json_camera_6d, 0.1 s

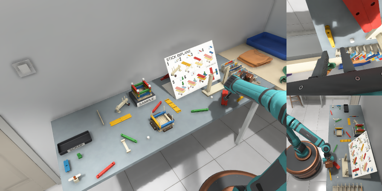R 631 -19 1167, 59 19 79, -64 -48 60, 28. Base. Camera 902, -9 -73 -67
{"arm": {"position": [0.631, -0.019, 1.167], "rotation": [-0.487, 0.859, 0.157, -0.645, -0.475, 0.599], "gripper": 0.028}, "base": [0.000, 0.000, 0.000]}

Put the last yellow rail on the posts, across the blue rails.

{"arm": {"position": [0.656, -0.008, 1.193], "rotation": [-0.501, 0.848, 0.172, -0.616, -0.489, 0.617], "gripper": 0.028}, "base": [0.000, 0.000, 0.000]}
